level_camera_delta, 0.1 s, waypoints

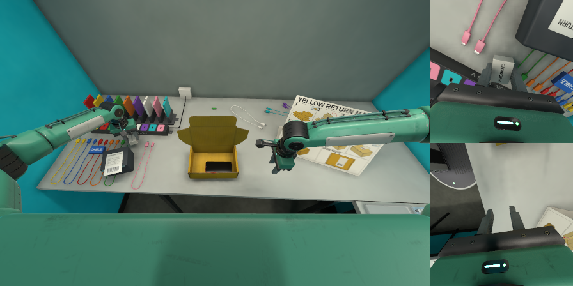R 244 579 283, 0 100 -1, 0 1 100, 35. L -450 681 499, 1 100 0, -93 0 -38, 39. Base. Head 0 55. Camera 732, 0 82 57, 100 0 0

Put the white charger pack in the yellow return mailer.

R501500500501501501500 L519443490500478500497 B500500500 E500499
